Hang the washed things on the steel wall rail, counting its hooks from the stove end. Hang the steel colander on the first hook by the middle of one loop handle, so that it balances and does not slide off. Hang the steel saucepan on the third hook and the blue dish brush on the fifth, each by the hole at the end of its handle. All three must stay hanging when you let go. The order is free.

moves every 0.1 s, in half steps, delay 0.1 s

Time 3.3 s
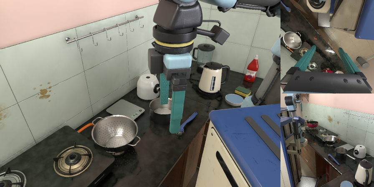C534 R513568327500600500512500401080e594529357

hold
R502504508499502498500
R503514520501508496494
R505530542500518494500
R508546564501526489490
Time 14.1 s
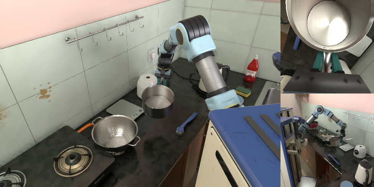C534 R526664493492600494403494522020e545553421

R468436496507464502500
R466436497507464502500
R466438499507466502500
R466438497509466502500
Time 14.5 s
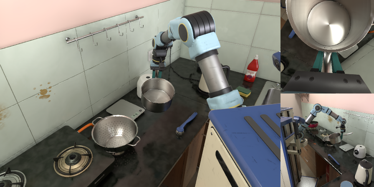C534 R518649493493600499401493490020e546548414

R468436496509466502500
R468438496507466502500
R466438497507464502500
R465438495509464502500
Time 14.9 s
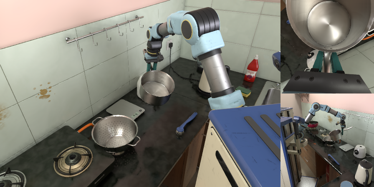C534 R510637493491600504407493464020e548545410

R466436497509466502500
R466438497506466500500
R466438497507464502500
R466438497509464502500
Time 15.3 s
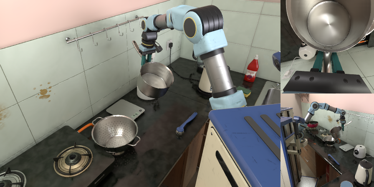C534 R502624492488599509421496439020e549543407

R466442503508470500500
R458450507506474500500
R449466525504482501500
R444480536502492499500
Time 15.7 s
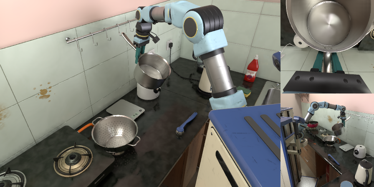C534 R495614493486598512435499424020e548543408

R449494535
R466496526500498500500
R485494513
R497494503
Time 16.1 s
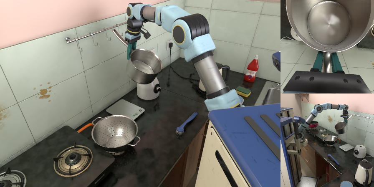C534 R484612501485598512438500421020e541551416

hold
hold
hold
R503494497497502497500
hold
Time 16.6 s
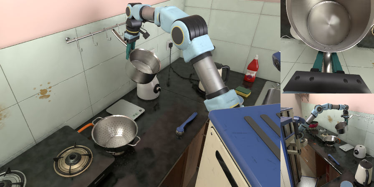C534 R483612501484598512438500421020e540552417

R504496499
hold
R503494497
hold
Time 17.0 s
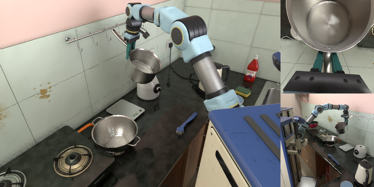C534 R484612502485598512438500422020e540553417

hold
R499498498
R496502501497498497500
R490510503
R485516504497498497500
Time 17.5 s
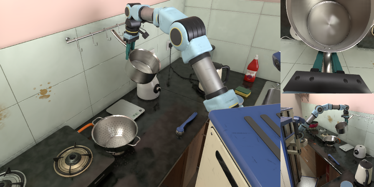C534 R482614502486598511438500421020e539554419

R484518502497498497500
R488518503497498497500
R496518501
R500518500500500500500
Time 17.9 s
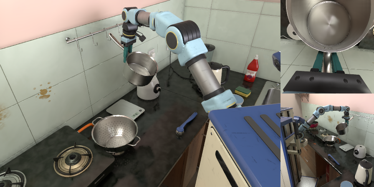C534 R479619503487599510439500420020e536558421

R499516498
R500514500501500502500
R498510501
R502506499500500500500
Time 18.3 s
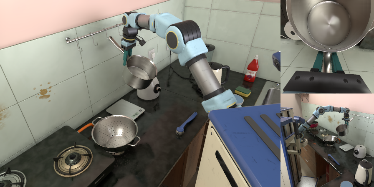C534 R479623504484598511439499421020e537557421

hold
R501496498
R501494498
hold
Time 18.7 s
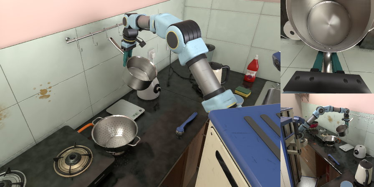C534 R479624504484598511439499420020e537557421

hold
R498498501502500501500
R493504504505500505500
R486512510508500512500
R478520517511500518500
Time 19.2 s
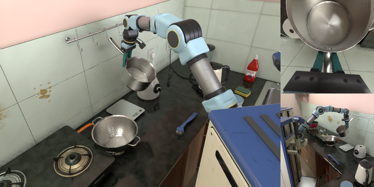C534 R476626505478596516439500420020e538555420

R473522522516500520500
R467520524516500520500
R468514526516500520500
R466514526517500522500
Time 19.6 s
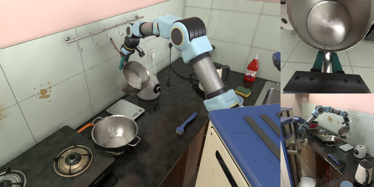C534 R469632511463588528440500420020e541554420

R468510526517500522500
R468508526516502520500
R466506528517502522500
R466504526517500522500
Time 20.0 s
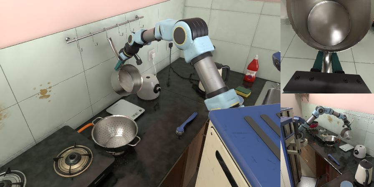C534 R461635517448576540439500421020e543556423

R468500528517500522500
R468498526517500522500
R468496526519500524500
R470494525519500524500
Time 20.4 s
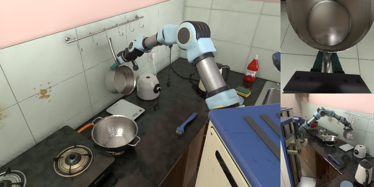C534 R453636523437560549439501421020e550561432

R476490519514500519500
R485488513510500514500
R491490507507500509500
hold
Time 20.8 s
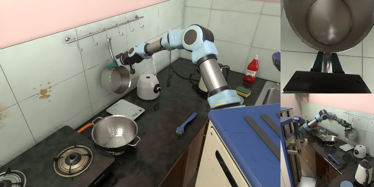C534 R449635527431549554439501421020e556567439

R501496498
hold
R501498498501500502522
hold
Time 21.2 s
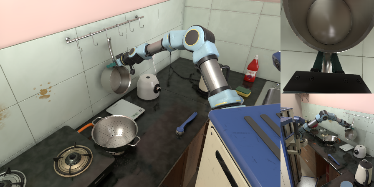C534 R449635527430548554439501421020e557568440

hold
hold
hold
hold
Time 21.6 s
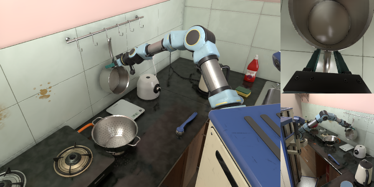C534 R449635527430547554439500421042e557568440

hold
hold
hold
hold
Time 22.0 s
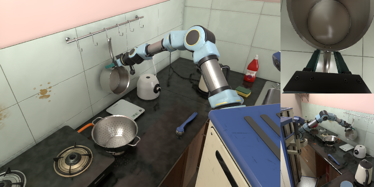C534 R449635527430547554439500421042e557568440

hold
R510492493
R520484484
R538472473
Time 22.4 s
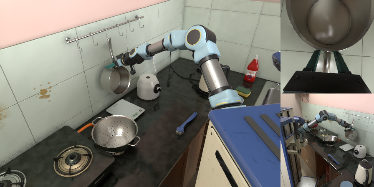C534 R451634525430547554439500421042e560566439

R549466461
R550468455499496496500
R542480451496492493500
R528502451493486490500
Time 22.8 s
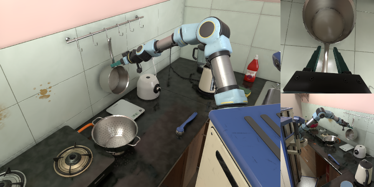C534 R461628516430550551441501419042e570557433

R514520453489482484500
R499538452488478480500
R492544450487474477500
R491550453487472475500e459500493
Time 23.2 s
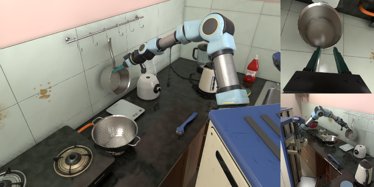C534 R462636505431563535455501411042e567555430

R490550451485472477500e458504497
R492550450485474477500e461510502
R494548450487474477500
R494548450487474477500
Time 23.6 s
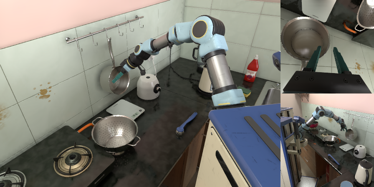C534 R460647495438577515474498403042e559557431

R495548452487474475500
R495548452487474475500
R495548452485472477500
R495548452485472477500
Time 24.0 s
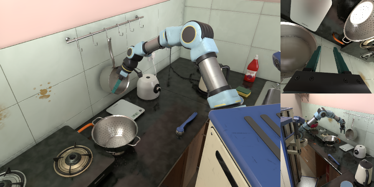C534 R459658485452588495493490401042e550562433

R495548452487474477497
R497546451487474477497
R497546453487474477500
R497544453487474477500
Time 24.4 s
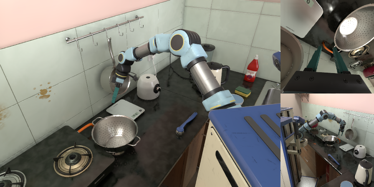C534 R458668474471593478510480403039e539571436

R498542455487474477500
R500534463488478480500
R499524473492486486500
R500512485496494493500
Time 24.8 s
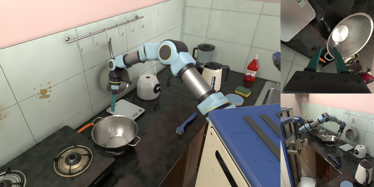C534 R457676467489594467521470407039e530580437

hold
hold
hold
hold
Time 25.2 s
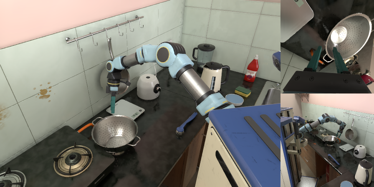C534 R457677466490594466522469407039e529581437

hold
R499506496501498502500
R498520494
R497538488
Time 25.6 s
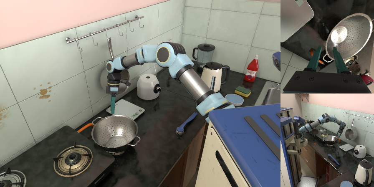C534 R457679465490594466523469408039e529582437

R495550483
R495552481500498500500
R495548483
R496534487
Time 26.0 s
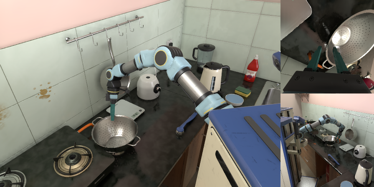C534 R456690462490594466524469408039e526586438

R499520490
R500508494
hold
hold
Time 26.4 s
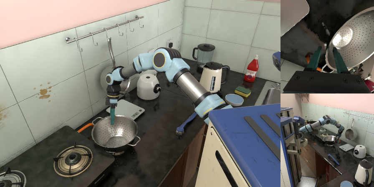C534 R455693460490594466524469408039e526587438

R500498500500500500461
hold
hold
R502496499
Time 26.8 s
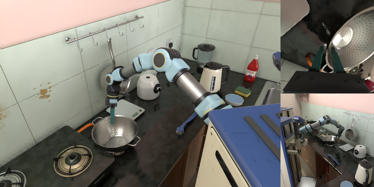C534 R455693460490594466524469408017e526588438

hold
hold
hold
hold
R500484500
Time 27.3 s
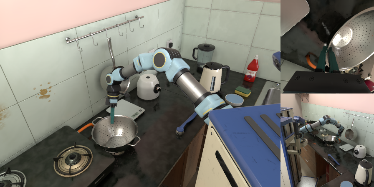C534 R456693460490594466524469408008e526587438

R500466500
R501434498
R503410497
R502392501499502504500
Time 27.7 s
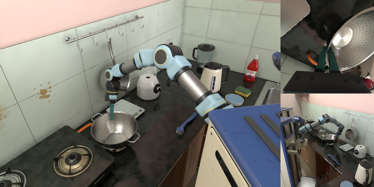C534 R455681461490594467524470408008e528580436

R502392506502502508500
R504390513508500512500
R503392518511500516500
R504390522511502518500
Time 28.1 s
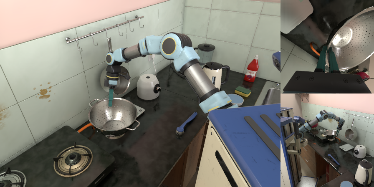C534 R456658464481595474525479406008e536567430

R504392522512502520500
R504392522514500521500
R502392522514500521500
R502390522514502519500
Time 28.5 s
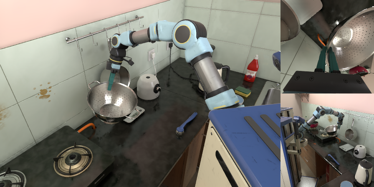C534 R456635469467593485527494404008e545555423

R505390524514502519500
R504390522514500521500
R503394524512500522500
R495402526512502520500
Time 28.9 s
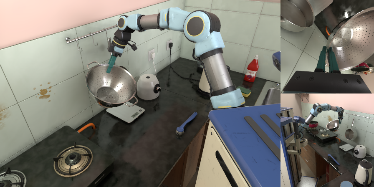C534 R456612474453588495526509404008e553547417

R485418529511502516500
R467444536507500510500
R454470544502500506500
R454490538
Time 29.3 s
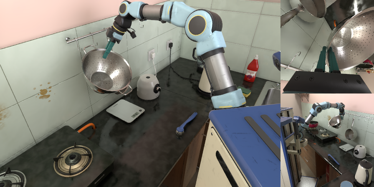C534 R450600482446584501524517404008e549551420

R466496526
R482496511
R497496503
hold
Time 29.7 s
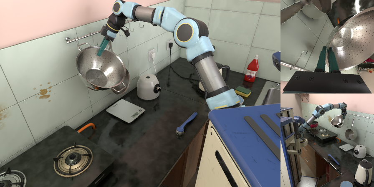C534 R445599486446584501524517404008e544556424

hold
R496498501
R488500508
R477506515499500502500
R472514520501500504500
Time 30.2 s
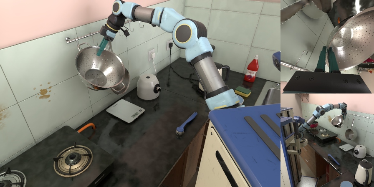C534 R443600488446584501524517404008e541559426

R478526517505500509500
R486534508508500514500
R493528506511500518500
R493520506511500518500
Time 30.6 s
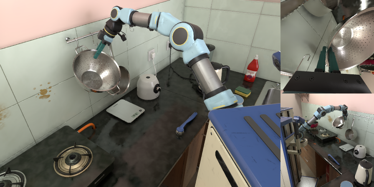C534 R438607491439579506522524406008e544558426

R491512507514500519500
R490506507514500521500
R490502507515500523500
R491500507515500523500
